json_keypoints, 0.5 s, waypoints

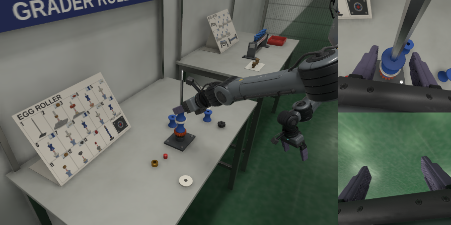R 85 62 640, -40 -8 -91, 69 -69 -24, 94. L 603 300 919, 72 -32 -62, -41 -91 0, 59. Base. Camera 337 1112 1450, 31 -78 -55, -93 -37 0
{"right": {"points": [132.2, 71.9, 749.7, 45.5, 101.6, 653.6, 123.7, 23.3, 626.4]}, "left": {"points": [517.3, 339.2, 992.9, 586.8, 264.1, 918.6, 619.5, 336.5, 918.5]}, "base": [0.0, 0.0, 0.000]}

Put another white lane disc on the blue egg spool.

{"right": {"points": [131.9, 71.9, 749.6, 45.1, 101.6, 653.5, 123.3, 23.3, 626.3]}, "left": {"points": [452.0, 381.9, 998.4, 525.5, 306.0, 923.8, 556.1, 397.4, 923.2]}}
